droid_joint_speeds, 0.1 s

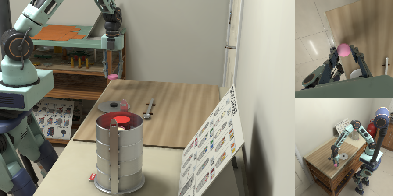R joints -34 36 29 103 -24 47 -16, 300 408 938, 0 -1 -100, 100 3 0, 50. Torso joints 387. Base. Camera 748 -1457 1552, -14 92 -36, 99 16 2

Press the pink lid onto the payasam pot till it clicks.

[0.66, -0.59, 0.16, 0.55, 0.26, -0.02, -0.56, 0.71, 0.000, 0.000, 0.000, 0.00]
